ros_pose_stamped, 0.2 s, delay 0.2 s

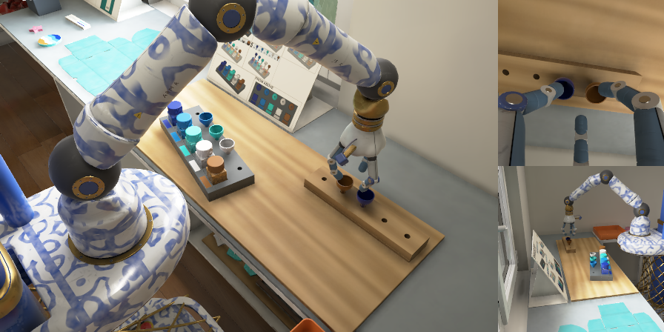R 546 -211 129, 0 0 -100, 36 93 1, 51, tips 0 -34 147, 30 17 147, -29 17 146. Base. Camera -60 -558 798, 47 55 -69, 75 -66 -2
pose: {position: {x: 0.5458, y: -0.2106, z: 0.1287}, orientation: {x: 0.182, y: 0.983, z: 0.002, w: 0.001}}
gripper: {position: 0.0515}
thumb: {thumb_x: 0.0000, thumb_y: -0.0339, thumb_z: 0.1467}
index: {index_x: 0.0296, index_y: 0.0167, index_z: 0.1469}
middle: {middle_x: -0.0288, middle_y: 0.0168, middle_z: 0.1461}
base: {forward: 0.0000, left: 0.0000, turn_left: 0.000}

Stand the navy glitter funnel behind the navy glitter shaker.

pose: {position: {x: 0.5557, y: -0.2394, z: 0.1106}, orientation: {x: 0.176, y: 0.984, z: 0.000, w: 0.005}}
gripper: {position: 0.0514}
thumb: {thumb_x: 0.0000, thumb_y: -0.0333, thumb_z: 0.1462}
index: {index_x: 0.0296, index_y: 0.0165, index_z: 0.1470}
middle: {middle_x: -0.0283, middle_y: 0.0166, middle_z: 0.1461}
base: {forward: 0.0000, left: -0.0001, turn_left: 0.000}
